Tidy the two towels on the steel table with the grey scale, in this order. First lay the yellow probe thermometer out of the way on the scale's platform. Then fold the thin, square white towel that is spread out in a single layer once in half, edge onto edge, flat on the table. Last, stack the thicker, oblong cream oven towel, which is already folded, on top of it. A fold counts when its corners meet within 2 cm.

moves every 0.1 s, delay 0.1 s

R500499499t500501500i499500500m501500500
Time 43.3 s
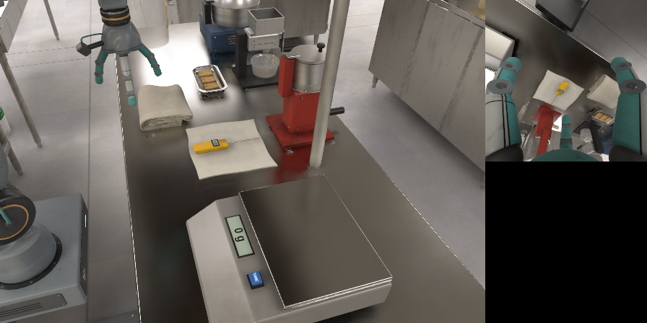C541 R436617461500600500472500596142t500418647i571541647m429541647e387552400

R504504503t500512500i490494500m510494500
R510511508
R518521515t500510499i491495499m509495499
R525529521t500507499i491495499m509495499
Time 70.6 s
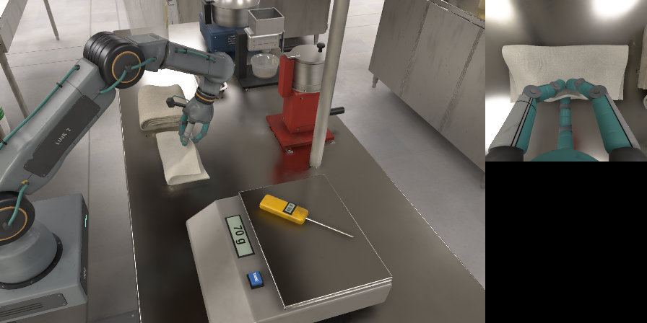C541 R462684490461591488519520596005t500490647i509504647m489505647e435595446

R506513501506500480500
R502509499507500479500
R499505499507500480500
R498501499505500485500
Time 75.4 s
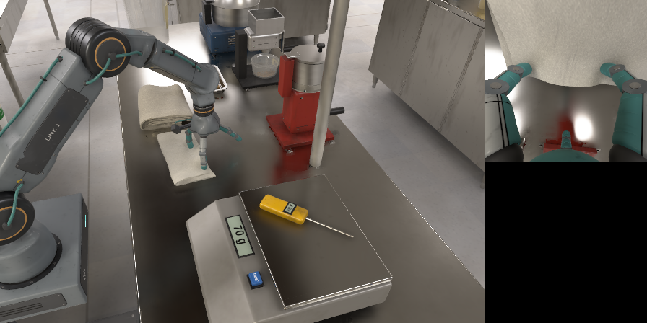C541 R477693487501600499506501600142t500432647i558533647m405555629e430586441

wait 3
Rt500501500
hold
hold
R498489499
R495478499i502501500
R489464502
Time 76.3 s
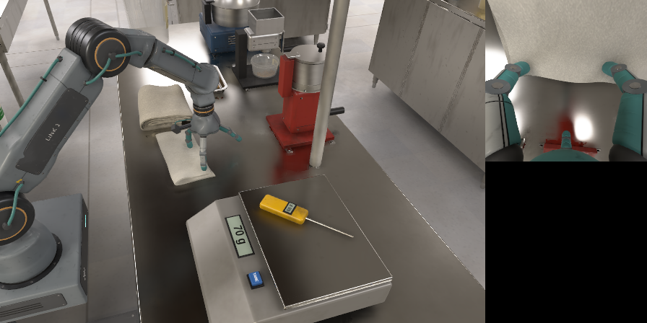C541 R477692487501600499506501600142t500431647i560535647m405555629e430586441

R481457505501501498500
R468458514502502495500
R455465522503504492500
R444475529505505488500
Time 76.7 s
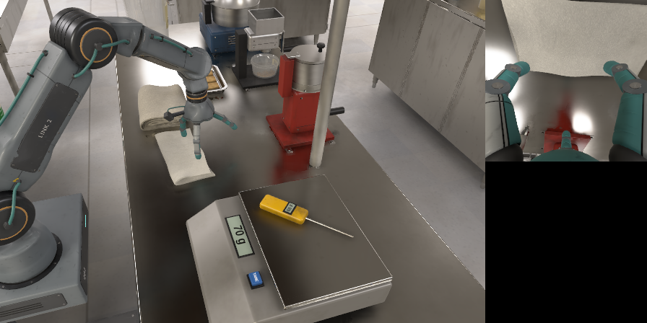C541 R472681489503600499507500600142t500431647i561535647m405555629e424579439

R439482532506506486500
R437486534507507485500
R436488536507507485500
R437491538507507485500
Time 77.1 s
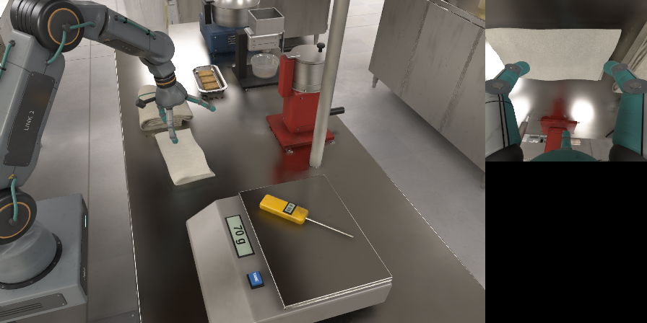C541 R454674499517598504513494599142t500431647i561535647m405555629e408571439

R438495540507507485500
R440499542507507485500
R442504544507507485500
R445509546506506486500
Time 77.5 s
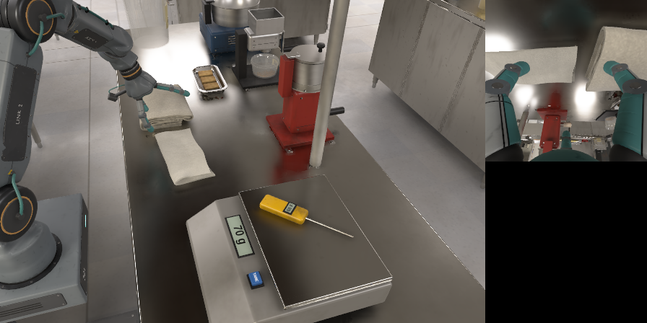C541 R435672512535593508519484597142t500431647i561535647m405555629e394570444

R449513547505505489500
R455514544504503493500
R461514540
R468512533
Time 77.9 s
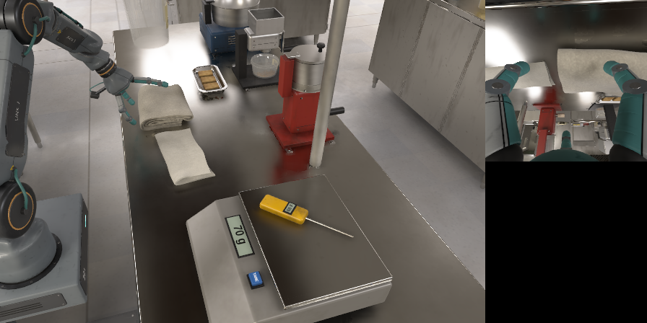C541 R418676527547587511522477595142t500431647i561535647m405555629e383577454

R475510526
R485506516
R492503508
hold
